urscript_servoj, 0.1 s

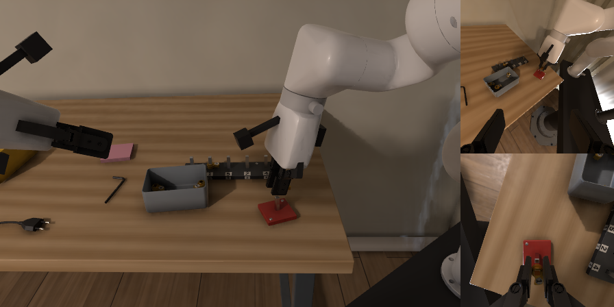R joints -36 -42 63 150 61 59 -88, 361 -121 882, 7 25 -97, 96 -28 -1, 17. L joints 4 -30 -11 143 52 79 -92, 380 190 1066, 3 -83 -56, -94 -21 26, 89. Camera -65 244 1278, 73 -45 -51, -55 -83 -5
servoj([-0.6276, -0.7401, 1.1033, 2.6250, 1.0660, 1.0321, -1.5348]) # right
rq_move(206) # right
servoj([0.0653, -0.5277, -0.1986, 2.4879, 0.8990, 1.3769, -1.6036]) # left
rq_move(0) # left

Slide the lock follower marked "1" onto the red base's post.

servoj([-0.6377, -0.7256, 1.1311, 2.6181, 1.0765, 1.0133, -1.5301]) # right
rq_move(255) # right
servoj([0.0654, -0.5268, -0.1988, 2.4874, 0.8990, 1.3769, -1.6039]) # left
